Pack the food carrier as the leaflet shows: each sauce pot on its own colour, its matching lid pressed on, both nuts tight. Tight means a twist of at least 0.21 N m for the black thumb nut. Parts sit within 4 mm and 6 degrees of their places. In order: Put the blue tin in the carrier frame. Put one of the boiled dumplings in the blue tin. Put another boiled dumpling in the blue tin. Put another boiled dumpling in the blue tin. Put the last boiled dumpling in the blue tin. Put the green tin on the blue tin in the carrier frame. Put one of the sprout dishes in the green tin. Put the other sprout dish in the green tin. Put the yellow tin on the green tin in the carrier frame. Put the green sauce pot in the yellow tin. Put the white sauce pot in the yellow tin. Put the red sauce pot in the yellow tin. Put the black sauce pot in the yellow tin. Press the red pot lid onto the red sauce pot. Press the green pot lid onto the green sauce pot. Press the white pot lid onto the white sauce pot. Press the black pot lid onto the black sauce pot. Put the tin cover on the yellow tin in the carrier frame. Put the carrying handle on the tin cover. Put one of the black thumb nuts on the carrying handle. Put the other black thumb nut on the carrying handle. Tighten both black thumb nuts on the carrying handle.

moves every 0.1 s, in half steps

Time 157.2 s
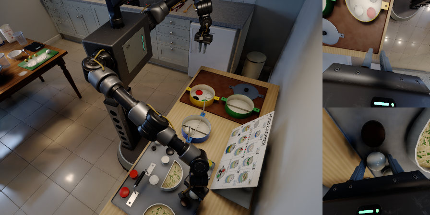C549 R522751321500600500428500570056e478653359 L558685535500600500417500556022e543600592

hold
hold
hold
hold
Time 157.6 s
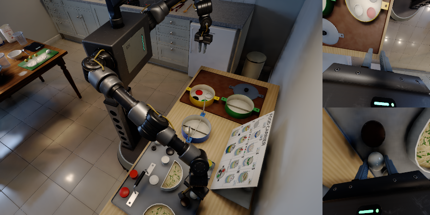C549 R522751321500600500428500570042e479653359 L557685535500600500417500556022e543600592

hold
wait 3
R500488500
R500474500
R500450506501498498500
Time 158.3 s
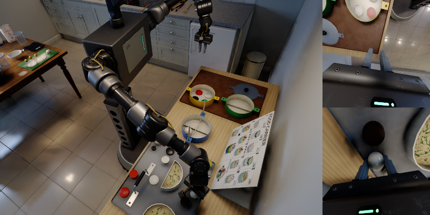C549 R522748321500600500428500570042e478651357 L558685535500600500417500556022e543600592

R503430518501492498500
R510420545502482501500
R514424573502474501500
R518432593500468500500
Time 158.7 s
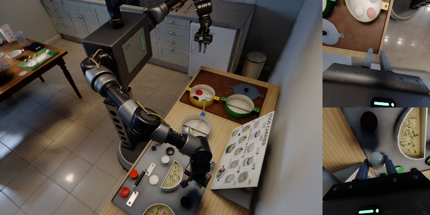C549 R524733331500600500420500560042e472637349 L557685535500600500417500556022e543600592

R519440599500466500500
R520448602501464502500e512450508
R520448602502462501500e519452514
R522448602502462501500e523452519
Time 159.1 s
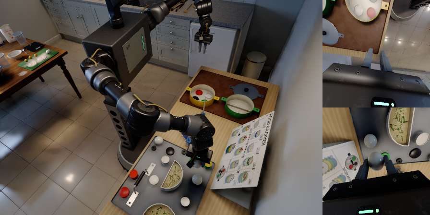C549 R528722350500600500407500538042e473627348 L558684535500600500417500556022e543600592

R520446602502464501500e525456522
R519450604499464502500
R522444602500464500500
R522446602500462500500
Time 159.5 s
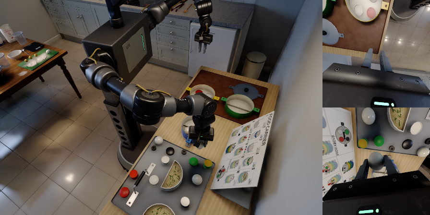C549 R532712371500600500401500514042e478618353 L558685535500600500417500556022e543600591

R521446600502462501500
R521446600502464501500
R521446600502464501500
R518450595500466500500
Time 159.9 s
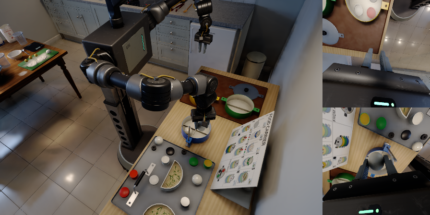C549 R536701391500600500401500488042e485611362 L558685535500600500417500556022e543600591

R516458582500470500500
R512472564500476500500e525474543
R510486545500484500500
R505502524500492500500
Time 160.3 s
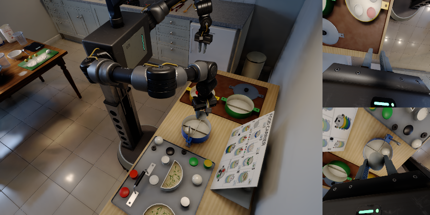C549 R539697403500600500404500473042e490606371 L558685535500600500417500556022e543600591

R502508509502496501500
R500508500
hold
hold
hold
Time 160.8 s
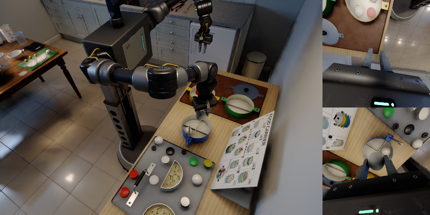C549 R539698403500600500404500472042e491607371 L558685535500600500417500556022e543600591

R499512502
R500528500
R498556499
R501578498
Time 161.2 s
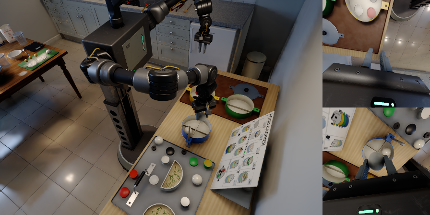C549 R539702403500600500404500472042e492611371 L557685535500600500417500556022e543600592

R498598499
R500604500
R500610500
R500606500e511568518
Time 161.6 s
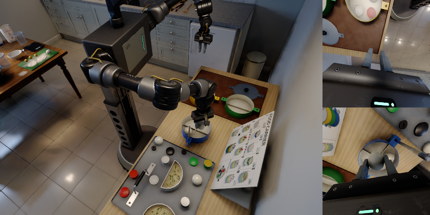C549 R539721403500600501404500472042e494626373 L558685535500600500417500556022e543600592

R500604500
R500598500
R498578499
R500556500
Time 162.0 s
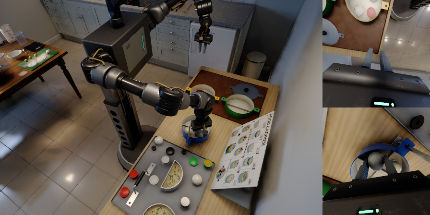C549 R539742403499600501404500472042e496639377 L558685535500600500417500556022e543600592

R500536500
R499522502
R498510499
hold
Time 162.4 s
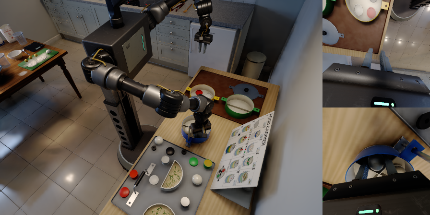C549 R539748403500600500404500472042e496643379 L558685535500600500417500556022e543600592

hold
hold
R500500500500500500513
hold
hold
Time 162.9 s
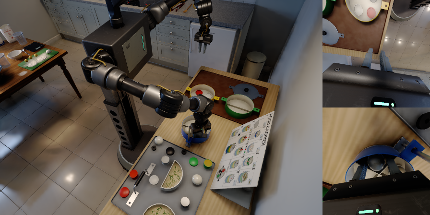C549 R539749403500600500404500472055e496643379 L557685535500600500417500556022e543600592

hold
R500498500
R500488500
R500474500
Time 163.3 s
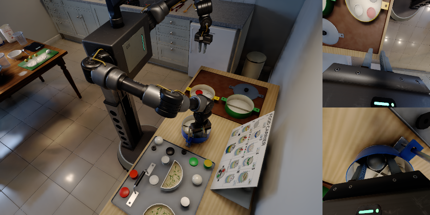C549 R539747403500600500404500472055e496642378 L558685535500600500417500556022e543600591

R501448498
R498424499
R499400498
R498390493e494416477
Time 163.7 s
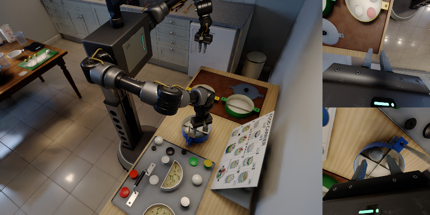C549 R539731403500600500404501472055e495633374 L558685535500600500417500556022e543600591

R497386480499496502500
R492392464499494502500
R489412445500490500500
R487436425500486500500
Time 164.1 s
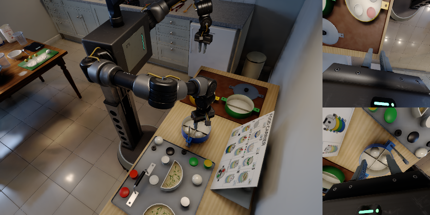C549 R538712395501600500405501468055e491617368 L558685535500600500417500556022e543600591

R483478409499482502500
R481516403499482502500
R481546401500482500500
R483556401500480500500
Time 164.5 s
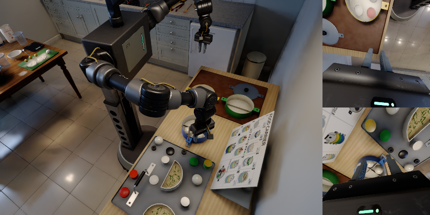C549 R534715376500600500410500456055e484616359 L557685535500600500417500556022e543600591

R482562399500480500500
R481560401500480500500
R482560399501482498500
R483558401501482498500e478550477
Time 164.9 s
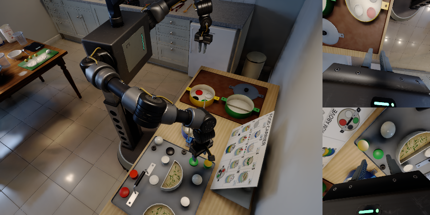C549 R530727356500600501417500444055e479624353 L557685535500600500417500556022e543600591

R480558404498482499500e480556482
R482554411498482499500e486552490
R487546431498486499500e494542498
R491540452498492499500e499540504
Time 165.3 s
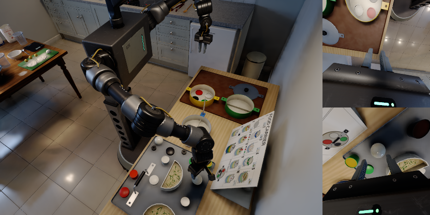C549 R527738340500600500424500435055e476634351 L557685535500600500417500556022e543600592

R497530476500496500500e502534507
R500518492e503526505
R500510500e499512502
hold
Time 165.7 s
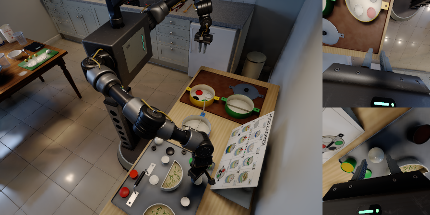C549 R527741338500600500424500435055e476639352 L558685535500600500417500556022e543600592

hold
hold
R500510500500500500506
R500524500
R500540500
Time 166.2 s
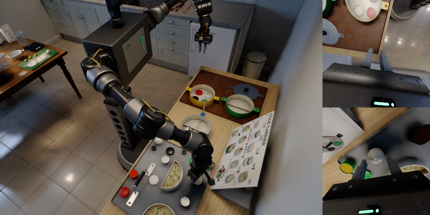C549 R527743338500600500424500435057e477641353 L557685535500600500417500556022e543600592

R500546500
R499540502
R500524500
R500510500
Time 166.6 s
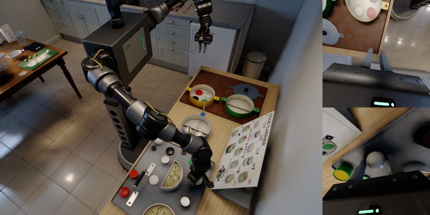C549 R527750338499600500424500435061e478647356 L558685535500600500417500556022e543600592

hold
hold
hold
R500500500498500499479
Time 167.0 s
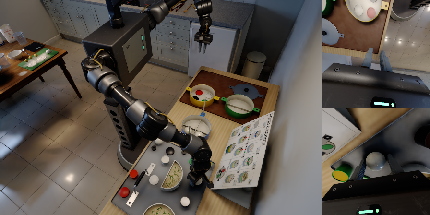C549 R527751338500600500424500435061e478647356 L557685535500600500417500556022e543600592

hold
hold
hold
hold
